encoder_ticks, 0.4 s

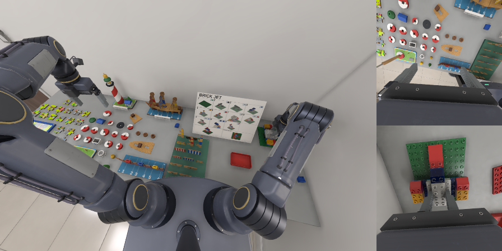R joints 26 59 -24 55 6 56 57, 522 -548 73, 1 0 -100, -99 13 -1, 31. L joints 10 13 -16 76 -15 83 -24, 416 454 397, 0 0 -100, 0 -100 0, 110. Torso joints 562. Base. Camera 44 4 804, 56 3 -83, 6 -100 0
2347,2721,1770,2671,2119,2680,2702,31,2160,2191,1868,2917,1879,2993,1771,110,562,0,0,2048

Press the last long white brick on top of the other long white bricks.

2348,2722,1771,2669,2119,2687,2701,46,2160,2189,1867,2920,1879,2992,1770,110,563,0,0,2048
